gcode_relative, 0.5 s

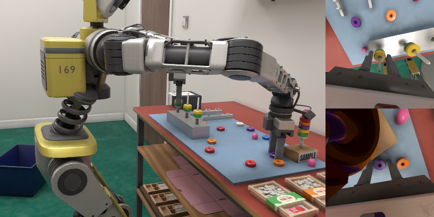R 515 -330 23, 0 0 -100, -41 -91 0, 42. L 398 98 108, 0 0 -100, -49 -87 0, 35. Base. Camera -208 -993 386, 43 87 -25, 90 -43 4

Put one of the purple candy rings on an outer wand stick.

T1 G91 G1 X-4.9 Y9.6 Z19.3 A0.0 B0.0 C1.9 S24.0
T2 G91 G1 X-0.1 Y-0.3 Z19.0 A0.0 B0.0 C0.7 S44.4
